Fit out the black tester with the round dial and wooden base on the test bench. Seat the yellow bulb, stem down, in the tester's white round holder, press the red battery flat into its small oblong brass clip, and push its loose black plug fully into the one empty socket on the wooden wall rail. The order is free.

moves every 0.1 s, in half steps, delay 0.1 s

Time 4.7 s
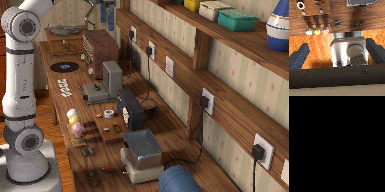C527 R468588572500600499535499406110e406573517

hold
R499516494500496500500
R501540486500488500493
R502566476500480500500
R501586470502476498491
R501598466502472498500
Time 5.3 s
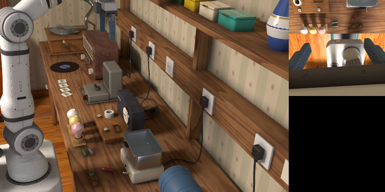C527 R468599568500600499544500410099e401572514

R500602464502470500496
R502604464500470500500
R502604464500470498496
R500602464500470498500
R502602464502470498495
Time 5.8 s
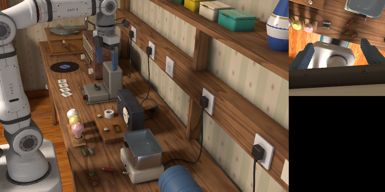C527 R468630557500600501569500428090e390573505

R502604464502472498500
R502604464500472498496
R502602464500470498500
R502602464500470500496
R500604464500472500500
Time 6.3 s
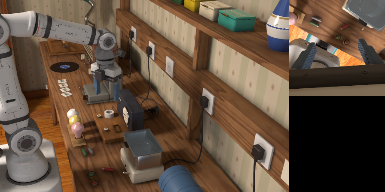C527 R469658547500600502586501450077e388573505

R501606468500472498497
R503606472500474498500
R503606474500476498500
R502606478500476498500
R500608482500478498500
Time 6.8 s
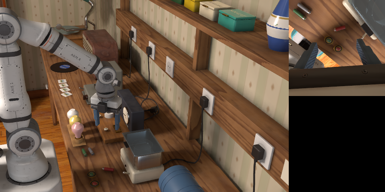C527 R469684540501600503595500470074e395572509

R501606488500482500500
R501602492500484500497
R501586494502488498500
R500564496502492498500
R500536498500496500500
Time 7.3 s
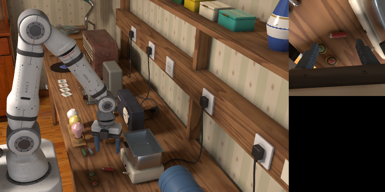C527 R469710537500600504599500484071e416574517

R500514500
hold
hold
hold
hold
R499522492500500500497
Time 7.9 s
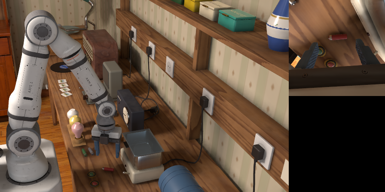C527 R469713537500600503599500486071e421575518

R501546486
R501562486
R499564490
R497552494
R500534498500500498500
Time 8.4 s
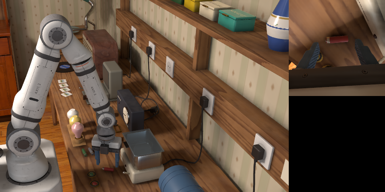C527 R468726534500600504599501486068e437581522

R500516498
R500504500500500500497
R500500500
R500500500500500500460
R500500500500500500460
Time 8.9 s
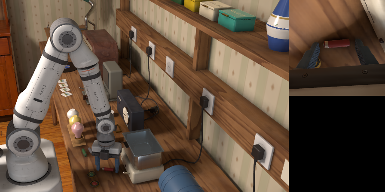C527 R468730534501600503599500486068e439582523

R500500500500500500460
R500500500500500500460
R498498500500500500490
R498498500500500500490
R500500500500500500490
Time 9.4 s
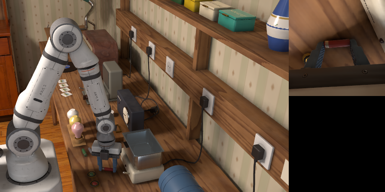C527 R468730534501600503599500486049e439582523

hold
hold
hold
hold
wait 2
R500474500
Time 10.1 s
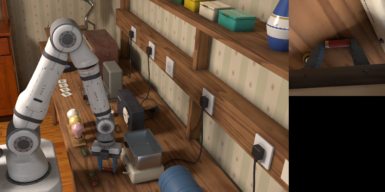C527 R468730534501600503599500486049e439582523

R500444500
R498416500
R499404506500504500500
R499406528500512500500
R497420551500522500500
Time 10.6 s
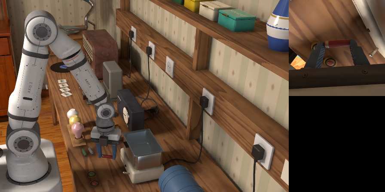C527 R468709537501600503598499482049e416574517

R495450569500530502500
R494478577500536502500
R496496581502538502500
R496502583502538500500
R496504581502538500500
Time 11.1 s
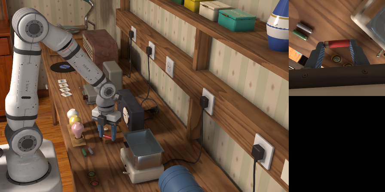C527 R467702554502600502589500455049e412574519

R494504583502538500500
R494504581502538502500
R494504581502536502500
R496504581502536500500
R496502581502538500500
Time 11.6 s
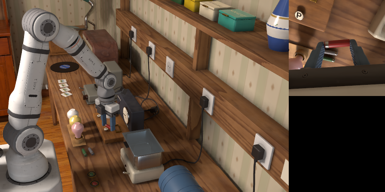C527 R466703576503600502569500428049e418576529

R494502579502538500500
R496504579500538502500
R506512580500534502500
R520520574502530500500
R528524553502520500500
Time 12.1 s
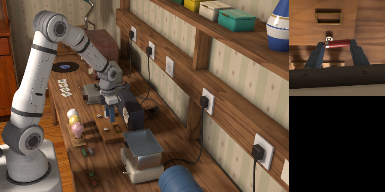C527 R466705598503600501541499409049e422581542

R529524529
R519514510
R506504501
hold
hold
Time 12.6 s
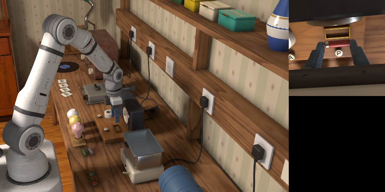C527 R471709603503600501535500406049e428585549

R502520500
R504538500500502500500
R504544502
R502540500
R500532500
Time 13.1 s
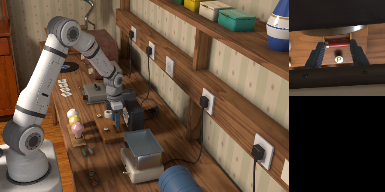C527 R472717604503600501535500406049e431588553

R500524500
R500512500
R500502498500500500510
R500500500500500500508
hold
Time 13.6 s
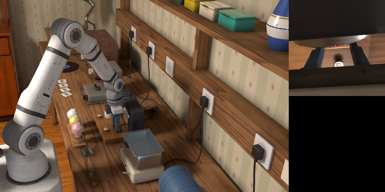C527 R472721603503600501535500406052e433590555

hold
R500498500
R500486500
R500476500500500500471
R500482498
hold
